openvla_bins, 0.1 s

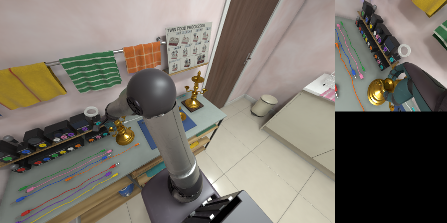R -344 101 692, 1 67 74, -87 -36 34, 36, tips 15 20 124, 23 71 125, 6 71 125, -10 43 56, -22 42 50. Base. Camera 1655, 0 -68 -74

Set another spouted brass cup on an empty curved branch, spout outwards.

125 132 132 129 126 126 57 128 128 128 128 128 128 128 128 128 128 128 128 128 128 128 128 128 128
